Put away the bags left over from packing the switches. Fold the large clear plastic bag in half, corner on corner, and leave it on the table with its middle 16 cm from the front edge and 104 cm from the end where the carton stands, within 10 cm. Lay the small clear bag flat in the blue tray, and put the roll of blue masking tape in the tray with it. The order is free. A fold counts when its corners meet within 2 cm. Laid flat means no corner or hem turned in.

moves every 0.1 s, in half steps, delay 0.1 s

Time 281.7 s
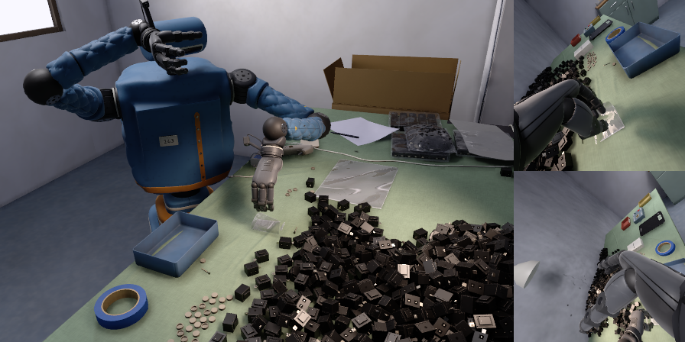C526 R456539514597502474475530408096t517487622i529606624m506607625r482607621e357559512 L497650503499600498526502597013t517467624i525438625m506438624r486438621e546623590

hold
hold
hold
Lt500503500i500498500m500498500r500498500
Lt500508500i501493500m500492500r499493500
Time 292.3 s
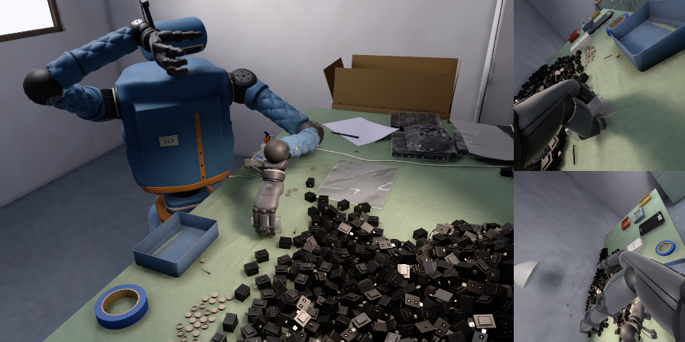C526 R456539514597502474475530408096t517487622i529606624m506607625r482607621e357559512 L497662491500600498526502597004t518462621i524443623m506439623r486443621e539628583

Lt500503501i500498501r500501500
Lt499504502r500501500
Lr500501500
L499498502t500499500i500502500m500502500r500501500
Lt500495498i500504499m500503499r500501500
Li500505499m500503499r500502500
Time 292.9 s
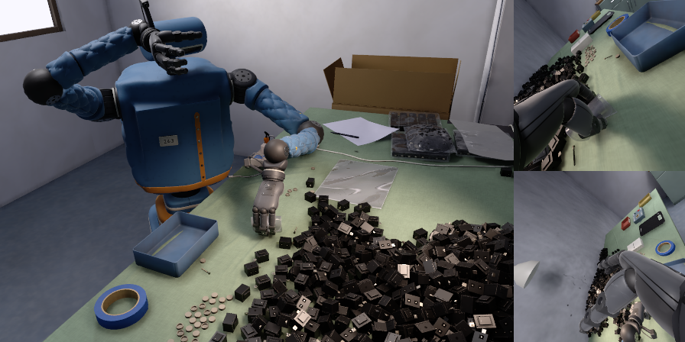C526 R456539514597502474475530408096t517487622i529606624m506607625r482607621e357559512 L497662491500600498526502597005t517462622i524442624m506440624r487444621e539628583

Lt500496499
hold
Lm500502500
Lt501497499
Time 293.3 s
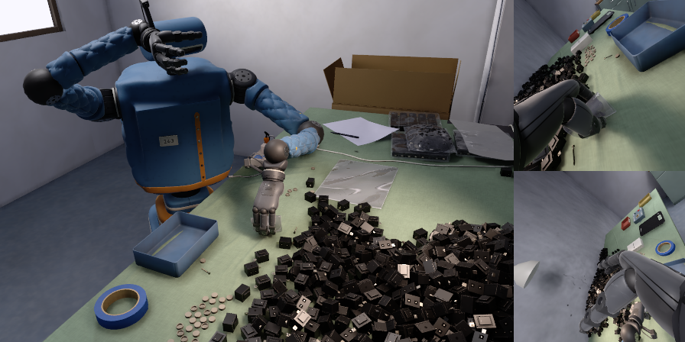C526 R456539514597502474475530408096t517487622i529606624m506607625r482607621e357559512 L497662491500600498526502597000t517460621i524444623m506442624r487446621e539628583

Lt501496499i500503499r500501500
hold
Lm500502499
L499492502
L499480502
L498472500
